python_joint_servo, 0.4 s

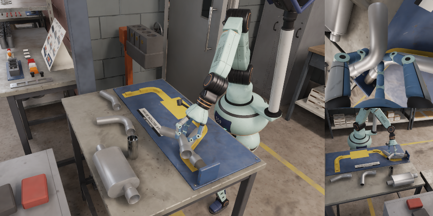R joints -34 16 103 137 -32 65, 508 259 94, 51 1 -86, -86 0 -51, 29, tips 0 -33 146, 13 12 142, -11 12 142. Torso joints 194. Base. Camera 1010 924 748, -43 -73 -53, -87 49 4
arm.servo_j([-0.590, 0.286, 1.792, 2.392, -0.559, 1.130])
arm.gripper.move(0.029)
arm.move_thumb(0.000, -0.033, 0.146)
arm.move_index(0.013, 0.012, 0.142)
arm.move_middle(-0.011, 0.012, 0.142)
torso.move(0.194)
base.move(0.000, 0.000, 0.000)

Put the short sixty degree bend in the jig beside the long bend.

arm.servo_j([-0.678, 0.104, 2.001, 2.328, -0.742, 1.420])
arm.gripper.move(0.013)
arm.move_thumb(0.000, 0.000, 0.131)
arm.move_index(0.016, -0.011, 0.136)
arm.move_middle(-0.013, -0.012, 0.135)
